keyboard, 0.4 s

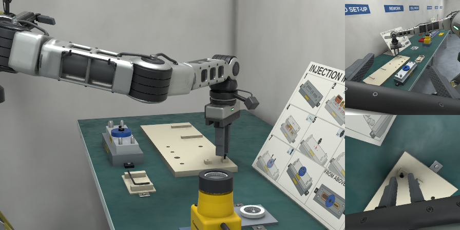R 125 424 1364, 0 100 0, -47 0 -88, 22. L -411 152 1713, 75 7 -65, -63 35 -69, 110. Base. Camera 471, 0 24 97, 100 0 0

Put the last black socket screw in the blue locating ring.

R> f4 x17
